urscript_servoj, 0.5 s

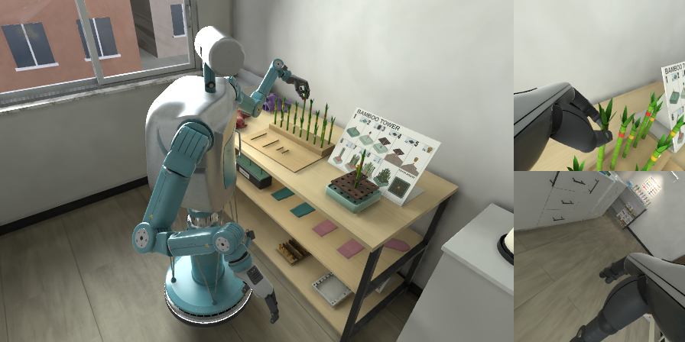R joints -18 27 38 129 25 -83 23, 324 -502 58, 0 -1 -100, 82 -58 0, 96, tips 15 -12 123, 21 106 124, 4 106 125. L joints 26 46 58 78 61 -101 7, 409 618 237, 36 -61 -71, -86 -51 0, 0, tips 15 -38 124, 16 -60 125, 7 -45 63. Torso joints 296. Base. Camera 372 -1024 879, -10 81 -57, 99 14 2
servoj([-0.3059, 0.4701, 0.6647, 2.2522, 0.4337, -1.4421, 0.4072]) # right
rq_move(0) # right
set_thumb([0.015, -0.012, 0.123]) # right
set_index([0.021, 0.106, 0.124]) # right
set_middle([0.004, 0.106, 0.125]) # right
servoj([0.4620, 0.8099, 1.0120, 1.3701, 1.0733, -1.7692, 0.1158]) # left
rq_move(255) # left
set_thumb([0.015, -0.038, 0.124]) # left
set_index([0.016, -0.060, 0.125]) # left
set_middle([0.007, -0.045, 0.063]) # left
set_torso([0.296])
set_base([0.000, 0.000, 0.0000])

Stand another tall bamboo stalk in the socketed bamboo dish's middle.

servoj([-0.3060, 0.4703, 0.6660, 2.2532, 0.4350, -1.4432, 0.4073]) # right
servoj([0.4772, 1.0476, 0.9116, 1.4555, 1.3246, -1.8434, 0.3897]) # left
rq_move(254) # left
set_thumb([0.016, -0.047, 0.121]) # left
set_index([0.018, -0.051, 0.122]) # left
set_middle([0.007, -0.045, 0.062]) # left
